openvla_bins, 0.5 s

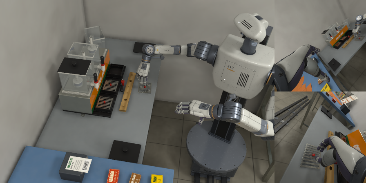R 52 -69 2074, -1 69 73, -32 69 -65, 24, tips 16 27 124, 24 66 125, 6 66 125, -10 40 66, -22 39 60. L 238 107 1368, -31 50 81, 80 60 -7, 96, tips 15 12 123, 21 -106 124, 4 -106 125, -13 -107 122, -28 -104 102. Base. Camera 1527, 1 -68 -73

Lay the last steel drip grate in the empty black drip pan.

129 148 149 130 129 127 64 128 128 128 128 128 128 128 128 128 128 128 128 128 128 128 128 128 128 128 128 128 255 128 128 128 128 128 128 128 128 128 128 128 128 128 128 128 128 128 128
